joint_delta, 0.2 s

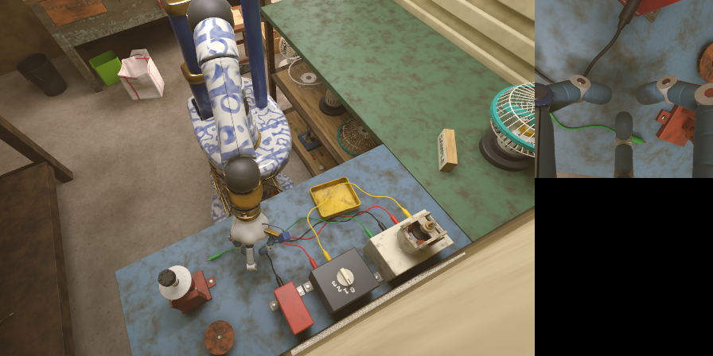R joints 10 8 -5 116 -6 32 75, 514 -142 66, 38 -18 -91, 3 -98 20, 26, tips 0 -21 132, 18 10 132, -18 10 133. Torso joints 403. Base. Camera 713 -155 775, -47 18 -86, 45 89 -7

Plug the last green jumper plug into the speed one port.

R482502479486465554607501t500500500i500500500m500500500 B500500500
